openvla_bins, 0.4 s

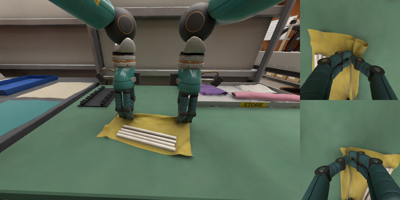R 98 53 327, 0 91 42, -5 42 -91, 0, tips 0 -7 146, 12 5 147, -12 4 147. L -68 45 346, 0 91 41, 17 -40 90, 0, tips 0 7 147, 12 -5 148, -12 -6 148. Base. Head 0 26. Camera 211, 0 -90 -44

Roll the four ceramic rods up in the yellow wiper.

129 118 128 128 128 128 0 128 128 128 128 128 128 128 128 128 129 118 127 128 128 128 0 128 128 128 128 128 128 128 128 128 128 128 128 128 128
